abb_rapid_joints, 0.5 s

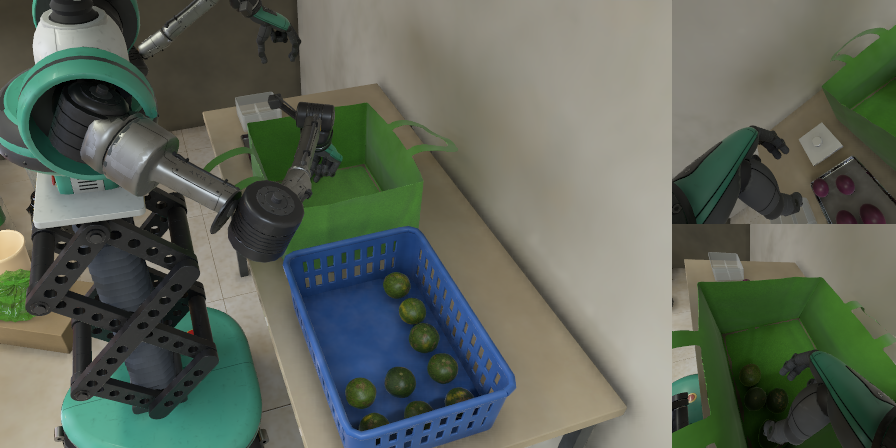R joints 65 38 -78 106 69 -65 29, 403 -14 169, -37 -1 -93, 70 65 -28, 67, tips 15 6 124, 24 87 125, 6 88 126, -10 40 66, -21 39 59. L joints 5 40 19 120 44 -89 5, 446 389 268, -1 0 -100, -100 1 1, 57, tips 15 -11 124, 24 -82 126, 6 -83 125, -10 -41 66, -21 -40 59. Torso joints 289. Base. Camera 146 -1065 990, 22 72 -66, 95 -30 0
T_ROB_R: MoveAbsJ [64.9,38.5,-78.3,106.4,68.6,-65.3,28.7], vmax, fine, tool0;
T_ROB_R: g_MoveTo 66.7;
T_ROB_R: Set_thumb [15.1,6.0,124.4];
T_ROB_R: Set_index [24.0,87.4,125.3];
T_ROB_R: Set_middle [6.0,88.0,125.5];
T_ROB_R: Set_ring [-9.9,40.0,65.9];
T_ROB_R: Set_little [-21.1,38.7,59.1];
T_ROB_L: MoveAbsJ [5.1,40.4,19.4,119.6,44.3,-88.8,5.4], vmax, fine, tool0;
T_ROB_L: g_MoveTo 56.6;
T_ROB_L: Set_thumb [15.0,-10.9,124.3];
T_ROB_L: Set_index [23.7,-82.3,125.6];
T_ROB_L: Set_middle [5.8,-82.8,125.4];
T_ROB_L: Set_ring [-9.6,-40.6,65.7];
T_ROB_L: Set_little [-20.9,-39.6,59.2];
Set_torso [288.5];
Set_base [0.0,0.0,0.0];

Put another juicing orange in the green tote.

T_ROB_R: MoveAbsJ [69.2,57.8,-72.5,118.8,73.5,-65.9,25.3], vmax, fine, tool0;
T_ROB_R: g_MoveTo 67.2;
T_ROB_R: Set_thumb [15.2,5.7,124.4];
T_ROB_R: Set_index [24.0,87.6,125.3];
T_ROB_R: Set_middle [6.0,88.2,125.5];
T_ROB_R: Set_little [-20.4,38.8,58.5];
T_ROB_L: MoveAbsJ [5.2,40.4,19.4,119.7,44.3,-88.9,5.4], vmax, fine, tool0;
T_ROB_L: g_MoveTo 56.9;
T_ROB_L: Set_thumb [15.2,-10.6,124.3];
T_ROB_L: Set_middle [5.8,-82.9,125.3];
T_ROB_L: Set_ring [-9.7,-40.7,65.6];
T_ROB_L: Set_little [-20.6,-39.6,59.1];
Set_base [-0.1,-0.1,0.0];
